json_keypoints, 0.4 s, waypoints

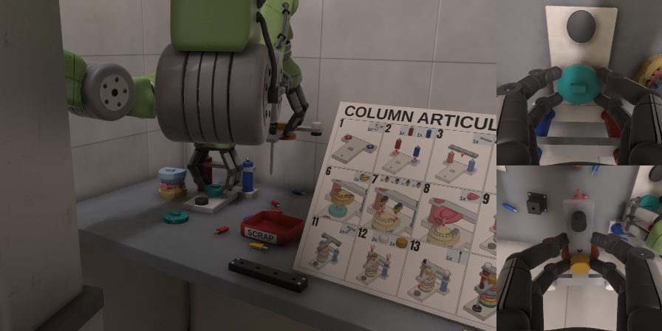R 576 -162 191, 26 -4 -97, 13 99 0, 22, tips 18 -18 146, 18 20 146, -18 19 146, -18 -18 146. L 609 -4 38, 0 0 -100, 13 99 0, 39, tips 19 27 146, 18 -28 146, -18 -28 146, -18 28 146. Base. Camera -383 -356 364, 93 26 -25, 27 -96 1
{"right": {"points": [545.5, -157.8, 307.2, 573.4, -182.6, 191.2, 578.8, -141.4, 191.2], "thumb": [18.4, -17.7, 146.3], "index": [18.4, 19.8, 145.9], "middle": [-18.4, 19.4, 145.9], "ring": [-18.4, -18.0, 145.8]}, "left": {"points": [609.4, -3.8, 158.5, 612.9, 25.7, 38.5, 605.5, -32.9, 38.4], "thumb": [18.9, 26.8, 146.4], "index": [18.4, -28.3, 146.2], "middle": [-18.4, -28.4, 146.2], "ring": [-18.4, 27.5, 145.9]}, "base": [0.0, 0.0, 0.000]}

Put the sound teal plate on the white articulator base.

{"right": {"points": [544.9, -157.4, 308.2, 574.2, -175.0, 192.4, 577.7, -148.7, 192.4], "thumb": [18.4, 3.3, 137.2], "index": [18.4, -12.8, 129.2], "middle": [-18.4, -12.5, 130.3], "ring": [-18.4, 12.0, 129.8]}, "left": {"points": [609.0, -3.3, 150.3, 611.7, 18.9, 30.3, 606.0, -25.0, 30.2], "thumb": [18.0, 17.4, 143.3], "index": [18.4, -16.8, 143.1], "middle": [-18.4, -16.0, 143.1], "ring": [-18.4, 15.8, 143.0]}, "base": [0.1, 0.0, 0.000]}
